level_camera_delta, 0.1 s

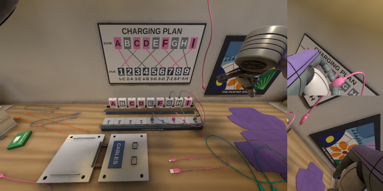R 387 189 329, 60 79 -8, 27 -11 96, 14, tips 15 27 125, 15 67 126, 6 44 74, -10 40 66. L 116 -90 359, 61 42 67, 74 0 -67, 4, tips 18 -33 106, 18 -60 108, 7 -45 63, -10 -43 56. Base. Head 0 33. Camera 441, 0 54 84, 100 0 0

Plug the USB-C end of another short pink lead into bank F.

R501501500500500500501t500501500i501500500m500500500r500500500 L502500500500500500496t501492496i502509495m500500500r500500500 B499517504
